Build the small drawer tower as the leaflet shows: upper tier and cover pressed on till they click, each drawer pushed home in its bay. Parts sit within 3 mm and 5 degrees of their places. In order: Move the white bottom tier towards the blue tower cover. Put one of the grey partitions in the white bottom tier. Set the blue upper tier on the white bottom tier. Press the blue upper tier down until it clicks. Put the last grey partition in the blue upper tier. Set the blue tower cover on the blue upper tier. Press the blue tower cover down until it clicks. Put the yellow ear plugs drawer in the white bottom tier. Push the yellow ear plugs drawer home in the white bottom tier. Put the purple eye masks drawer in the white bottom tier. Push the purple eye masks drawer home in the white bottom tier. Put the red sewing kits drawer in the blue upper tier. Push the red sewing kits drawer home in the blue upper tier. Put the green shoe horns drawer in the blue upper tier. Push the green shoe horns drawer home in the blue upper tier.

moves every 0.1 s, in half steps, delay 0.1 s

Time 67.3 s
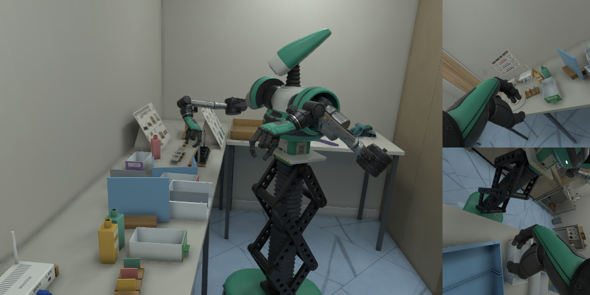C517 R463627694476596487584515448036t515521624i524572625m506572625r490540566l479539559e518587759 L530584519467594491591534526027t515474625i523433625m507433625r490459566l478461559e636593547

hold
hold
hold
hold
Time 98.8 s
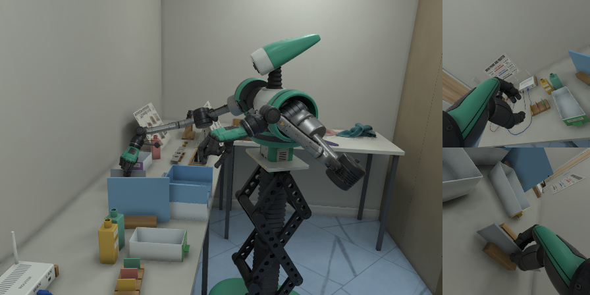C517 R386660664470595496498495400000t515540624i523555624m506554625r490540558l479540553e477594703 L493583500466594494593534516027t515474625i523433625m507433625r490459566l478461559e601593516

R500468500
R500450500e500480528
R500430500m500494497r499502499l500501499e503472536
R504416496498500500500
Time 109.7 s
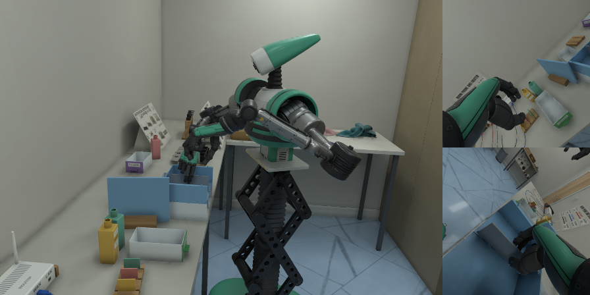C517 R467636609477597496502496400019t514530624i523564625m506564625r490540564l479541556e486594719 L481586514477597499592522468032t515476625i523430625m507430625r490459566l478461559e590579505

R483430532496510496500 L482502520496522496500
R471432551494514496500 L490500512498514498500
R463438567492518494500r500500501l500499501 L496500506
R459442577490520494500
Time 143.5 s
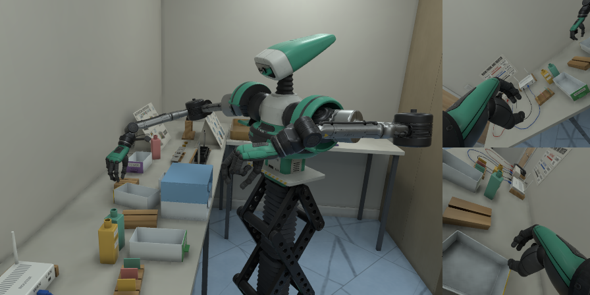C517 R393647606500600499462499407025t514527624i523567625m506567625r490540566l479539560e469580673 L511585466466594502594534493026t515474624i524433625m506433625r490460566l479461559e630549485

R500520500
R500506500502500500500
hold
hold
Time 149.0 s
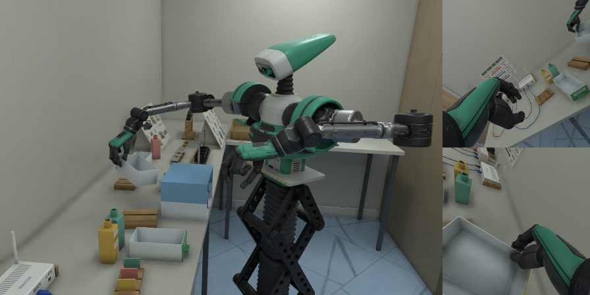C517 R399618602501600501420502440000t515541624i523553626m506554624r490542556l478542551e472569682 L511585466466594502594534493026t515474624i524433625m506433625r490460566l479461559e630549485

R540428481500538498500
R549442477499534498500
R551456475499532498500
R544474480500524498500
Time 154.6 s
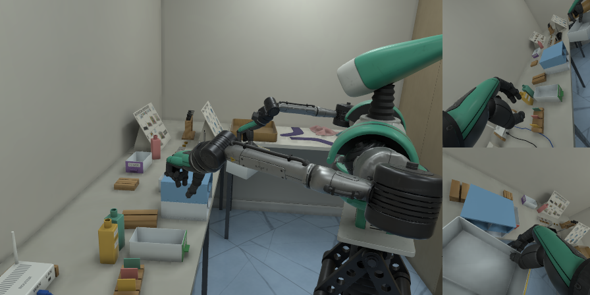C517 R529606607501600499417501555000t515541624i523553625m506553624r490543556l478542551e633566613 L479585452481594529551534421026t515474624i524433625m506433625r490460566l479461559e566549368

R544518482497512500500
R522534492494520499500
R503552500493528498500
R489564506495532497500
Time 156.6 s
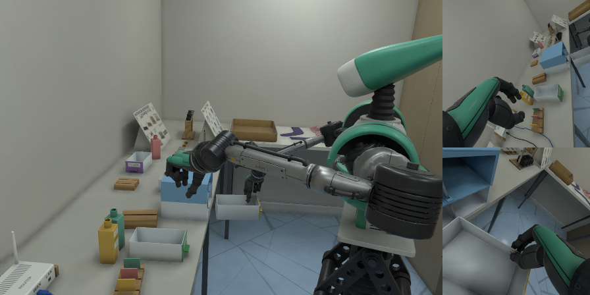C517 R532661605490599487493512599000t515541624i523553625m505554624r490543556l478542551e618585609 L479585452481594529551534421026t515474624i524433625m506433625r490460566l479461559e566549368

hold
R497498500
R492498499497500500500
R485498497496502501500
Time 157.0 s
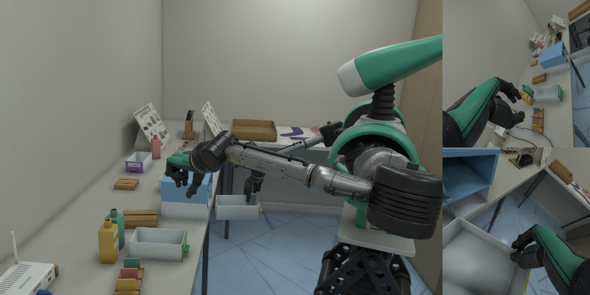C517 R531661605491599486494514599000t515541624i523553625m505554624r490543556l478542551e617585608 L479585452481594529551534421026t515474624i524433625m506433625r490460566l479461559e566549368

R478498495496502501500
R477498498497502500500
R479498499497502500500
R481498502
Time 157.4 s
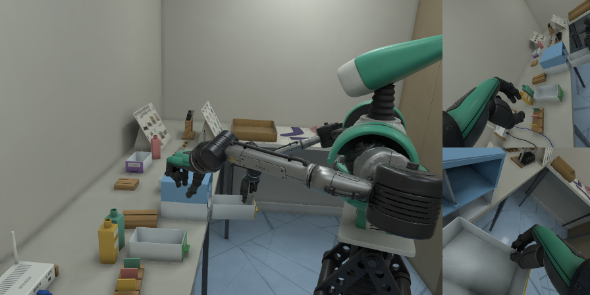C517 R527661605491598484495516599000t515541624i523553625m505554624r490543556l478542551e613587607 L479585452481594529551534421026t515474624i524433625m506433625r490460566l479461559e566549368

R483498504
R484498505
R485498507
R480498501
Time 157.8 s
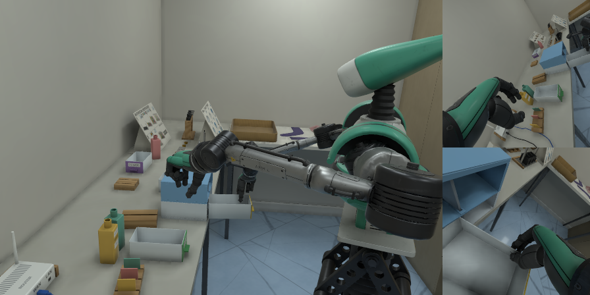C517 R523661606491598484495516599000t515541624i523553625m505554624r490543556l478542551e611588606 L479585452481594529551534421026t515474624i524433625m506433625r490460566l479461559e566549368

R473500496501504502500
R465500492501506502500
R458500490500508500500e454504481
R447498489498510501500
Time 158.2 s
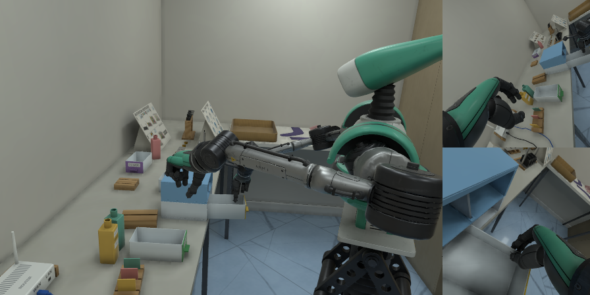C517 R514661605490598485500516599000t515541624i523553625m505554624r490543556l478542551e603589603 L479585452481594529551534421026t515474624i524433625m506433625r490460566l479461559e566549368

R438498491498510501500
R437500492500510500500
R438500494501508502500
R448500496501506502500
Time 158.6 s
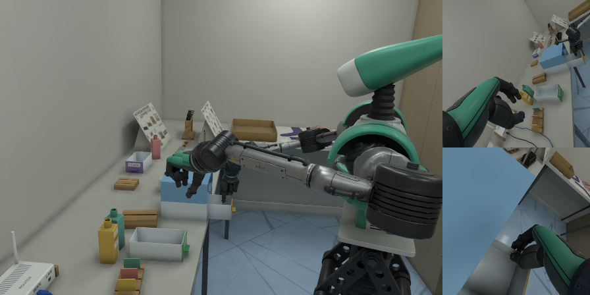C517 R502661603489598485506516599000t515541624i523553625m505554624r490543556l478542551e590591595 L479585452481594529551534421026t515474624i524433625m506433625r490460566l479461559e566549368

R460500499
R477500501
R490500500
hold
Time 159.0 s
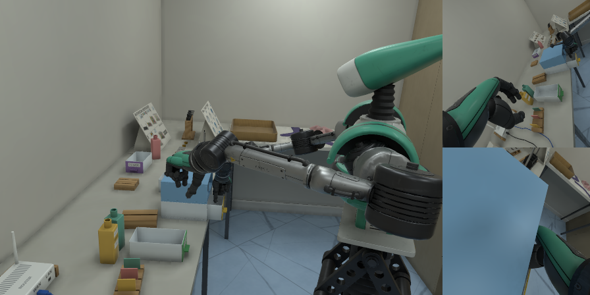C517 R496662603488598485507516599000t515541624i523553625m505554624r490543556l478542551e584591591 L479585452481594529551534421026t515474624i524433625m506433625r490460566l479461559e566549368

hold
hold
hold
hold
R503500500
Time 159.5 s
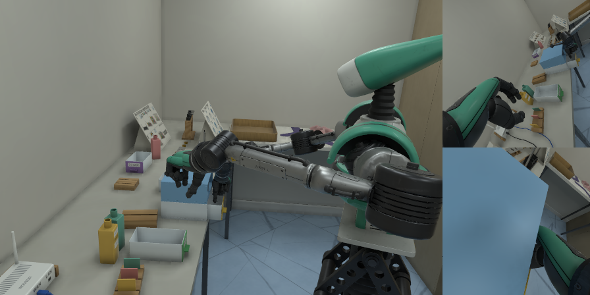C517 R496662603488598485507516599000t515541624i523553625m505554625r490543556l478542551e584591591 L479585452481594529551534421026t515474624i524433625m506433625r490460566l479461559e566549368

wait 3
Rt501512496i499493498m500497499
Rt499500500i500499500m500499500
Rt500499500i500501500m500501500
Rt500499500i500502500m500502500
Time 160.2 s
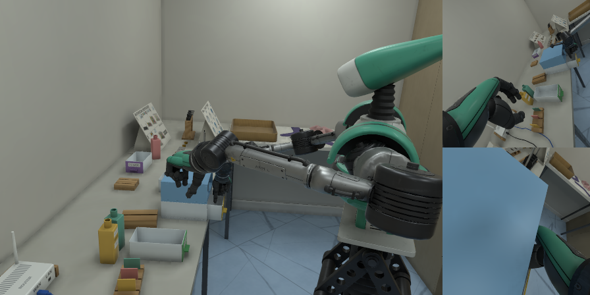C517 R496662603488598485507515599000t515539625i523554626m505554625r490543556l478542551e584591591 L479585452481594529551535421026t515474624i524433625m506433625r490460566l479461559e566549368

Rt500499500i500503500m500503500
Rt500498500i500503500m500503500
Rt500492499i500508499m500508500r500499502l501498502
Rt500492499r500498506l501497503
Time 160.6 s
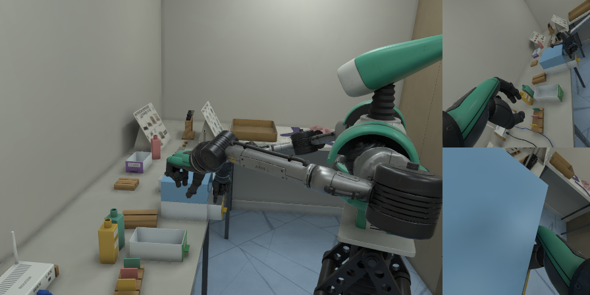C517 R496662603488598485507516599008t515535625i523559625m505559625r490542557l478541551e584591591 L479585452481594529551534421026t515474624i524433625m506433625r490460566l479461559e566549368

Ri500506500m501505501r500500505l500498505
Rr500499503l500499504
R500498500m501501500r500500502
Rr500500502l501500502
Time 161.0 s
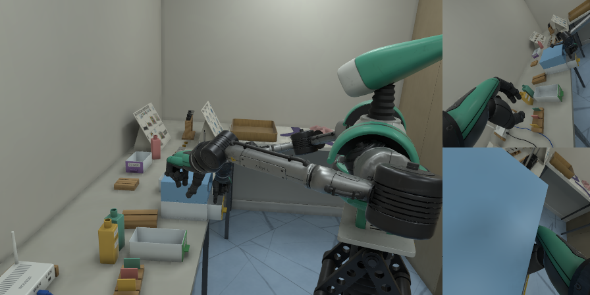C517 R496662603488598485507516599020t515529624i523564625m506564625r490541563l479539557e584591591 L479585452481594529551534421026t515474624i524433625m506433625r490460566l479461559e566549368

Rr500500502
R500498500r500500502l500500502
R500490500r500500502
R500478500r500500502
R502464499r500499501
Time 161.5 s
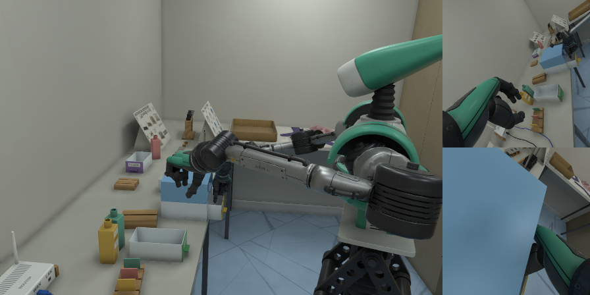C517 R496659603488598485507516599020t515529624i523564625m506565625r490541565l478539559e585590592 L479585452481594529551534421026t515474624i524433625m506433625r490460566l479461559e566549368

R507450496501500502500r500499501e513478523
R524450491506502508500
R545464482511502514500
R561484474514502520500
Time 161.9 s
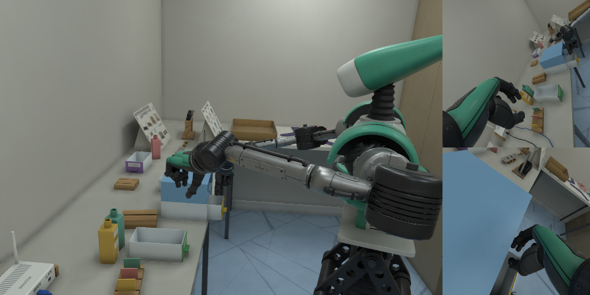C517 R503649601480598492507510599020t515529624i523564625m506565625r490540566l478539559e592587598 L479585452481594529551534421026t515474624i524433625m506433625r490460566l479461559e566550368

R573504469516502523500
R570524472516502520500
R552544478513502516500
R530558489506500511500e520516499
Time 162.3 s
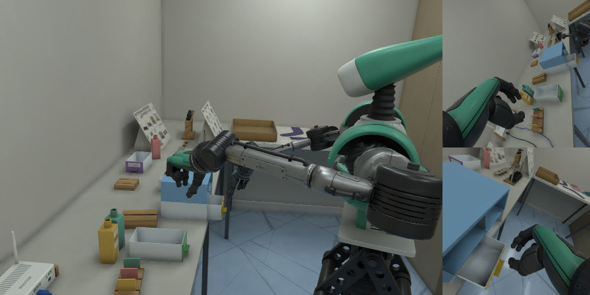C517 R514654596467595502508501600020t515529624i523564625m506565625r490540566l478539559e604590603 L480585452481594529551535421026t515474624i524433625m506433625r490460566l479461559e566550368

R510564497
R493556504500500500500
R477542503
R460520502
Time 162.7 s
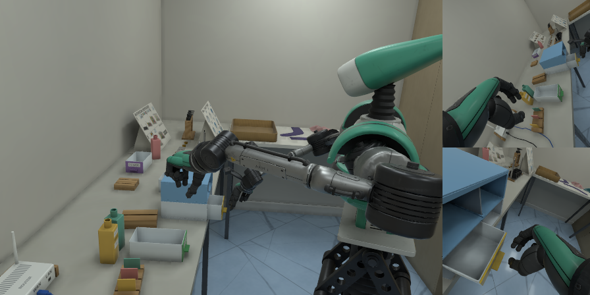C517 R512666596466594502508500600020t515529624i523564625m506565625r490540566l478539559e603594600 L479585452481594529551534421026t515474624i524433625m506433625r490460566l479461559e566549368

R446506500
R438500499
R436500498e448502468
R443500497e452498470
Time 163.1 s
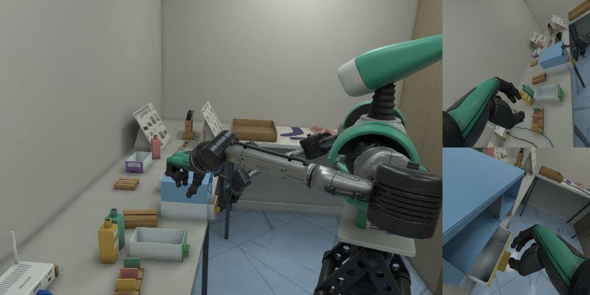C517 R500667596466594502508500600020t514529624i523564625m506565625r490540566l478539559e593596594 L479585452481594529551534421026t515474624i524433625m506433625r490460566l479461559e566549368

R456498497
R473498499
R484498500
R492498499
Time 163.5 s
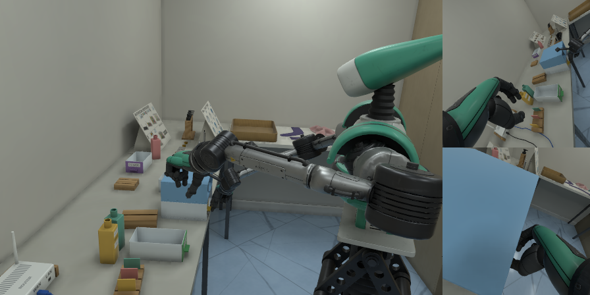C517 R493667596466594502508500600020t513530624i523564625m506565625r490540566l478539559e587596590 L479585452481594529551534421026t515474624i524433625m506433625r490460566l479461559e566549368

Rt502500501
R497500500t503499501
hold
Rt504499500
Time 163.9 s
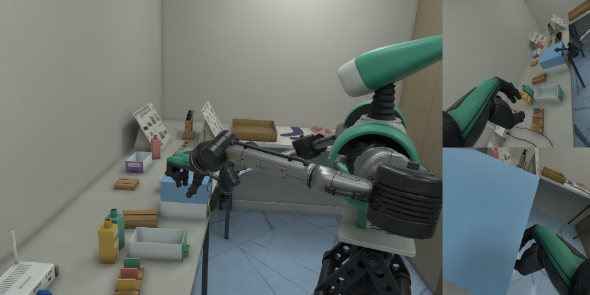C517 R493667596466594502508500600020t513530624i523564625m506565625r490540566l478539559e587596590 L479585452481594529551534421026t515474624i524433625m506433625r490460566l479461559e566549368

hold
hold
Rt503499500
Rt503499501
R504498499 L493504501
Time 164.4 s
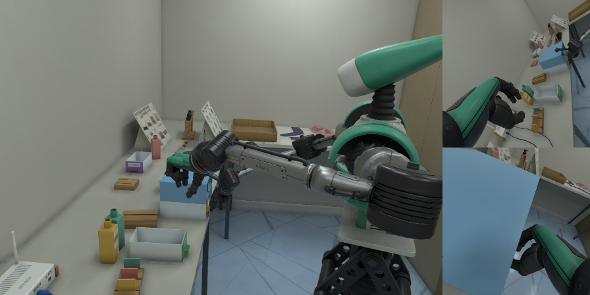C517 R493667596466594502508500600020t515529624i523564625m506565625r490540566l478539559e587596590 L479585452481594529551535421026t515474624i524433625m506433625r490460566l479461559e566549368

R514496499 L480510504
R532496498502498499500t503500500 L459520507498500501500
R551496492502494499500t500501499 L439532511495502504500
R564494487503488497500t498501499 L423540514495502507500
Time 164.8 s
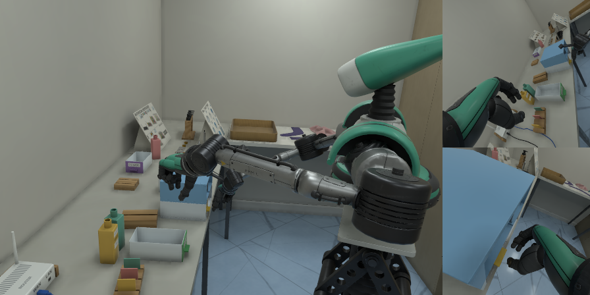C517 R501666594466594502505499600020t517529624i523564625m506565625r490540566l478539559e592596594 L469590454480594527550534420026t515474624i524433625m506433625r490460566l479461559e558554370

R573494479505480493500e554486541 L416544514494502508500
R572484480506474492500e555476543 L415546515492502509500
R562466488509468492500 L415546515490502510500
R548446499509466492500 L415544515490502513500
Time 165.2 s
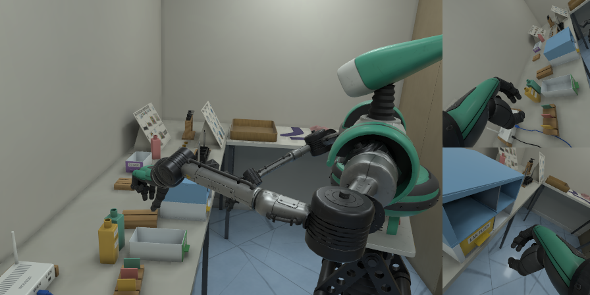C517 R515662591470595502487494599020t515529624i523564625m506565625r490540566l478539559e605591603 L453599457476594523547532418026t515474624i524433625m506433625r490460566l479461559e543567378

R535430508509466492500 L413544517489504514500
R527420514511468494500 L415544515487504516500
R525416518511468494500 L415544515487504516500
R525414518511466494500 L426540514489504514500
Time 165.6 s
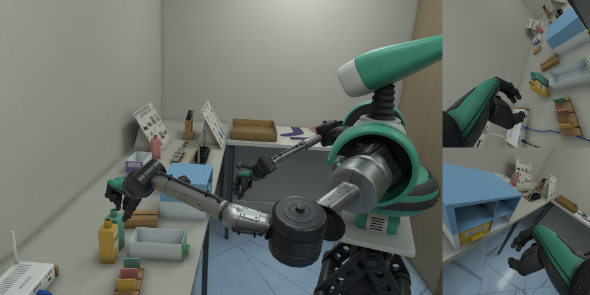C517 R523643594474597503460486591020t515529624i523564625m506565625r490540566l478539559e617582610 L432610461466593516540529413026t515474624i524433625m506433625r490460566l479461559e530577391

R527416517512466496500e560446520 L444528510490502513500
R528416516512468498500 L465516505
R528414516512468498500 L483506501497500505500
R528414518512466498500
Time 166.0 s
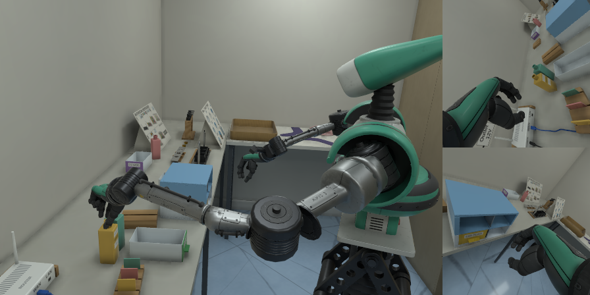C517 R528627597475597506441480578020t515529624i523564625m506565625r490540566l478539559e631571613 L425614462462592513537528412026t515474624i524433625m506433625r490460566l479461559e525580399

R528414518512466498500
R527414517511468501500
R527414517511468501500
R528416518511466501500
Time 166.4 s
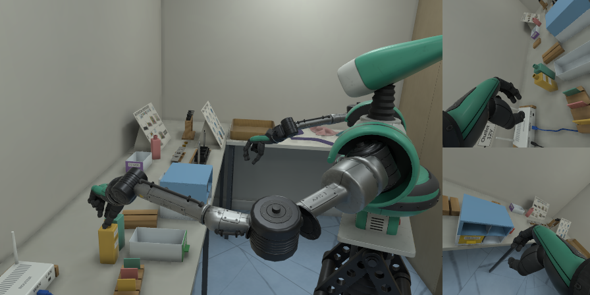C517 R535607601473596509422473557020t515529624i523564625m506565625r490540566l478539559e647563611 L425614462462591513537528412026t515474624i524433625m506433625r490460566l479461559e526580399

R528416518511466504500
R527416517511468504500t500497500i500503500m500503500
R525418515511470504500
R523432515508474504500
